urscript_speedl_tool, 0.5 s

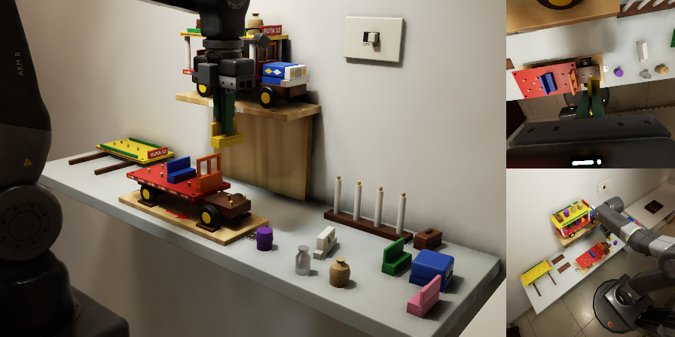R -51 220 903, 0 100 0, 71 0 -70, 5. Base. Camera 1222, 0 32 95, 100 -1 0

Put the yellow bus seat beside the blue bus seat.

speedl(in_tool([0.000, -0.165, 0.082, 0.00, 0.01, -0.10]), a=5)
rq_move(255)
set_base([0.000, 0.000, 0.000])
